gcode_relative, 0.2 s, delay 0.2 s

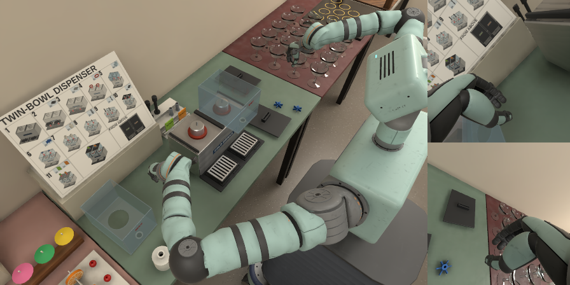R 481 -380 1041, 0 0 -100, 82 -57 0, 20, tips 12 23 104, 17 56 105, 3 56 105. L 542 319 923, 0 1 -100, -100 -9 0, 15, tips 13 -25 105, 18 -53 105, 4 -53 105. Base. Camera 65 618 1807, 40 -48 -78, -76 -64 1

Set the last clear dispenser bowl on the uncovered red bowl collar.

T2 G91 G1 X0.0 Y14.6 Z17.4 A-0.3 B1.7 C6.9 S19.4
